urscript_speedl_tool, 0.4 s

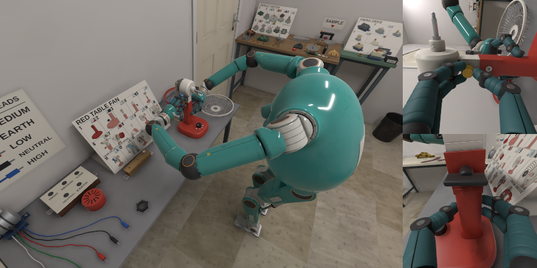R -58 685 854, -49 26 -83, -86 1 51, 33, tips 0 -25 145, 12 24 146, -12 25 146. L -84 588 810, 50 0 87, -1 100 1, 8, tips 0 12 144, 12 -14 146, -12 -12 146. Base. Camera 796, 2 71 70, 100 -2 0

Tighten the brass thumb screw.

speedl(in_tool([0.000, 0.000, 0.000, 0.00, 0.00, 0.00]), a=5) # right
rq_move(218) # right
set_thumb([0.000, 0.000, 0.000]) # right
set_index([0.000, 0.000, 0.000]) # right
set_middle([0.000, 0.000, 0.000]) # right
speedl(in_tool([-0.003, -0.001, 0.000, -0.01, 0.00, 2.17]), a=5) # left
rq_move(255) # left
set_thumb([0.000, 0.000, 0.000]) # left
set_index([0.000, 0.000, 0.000]) # left
set_middle([0.000, 0.000, 0.000]) # left
set_base([0.000, 0.000, 0.000])
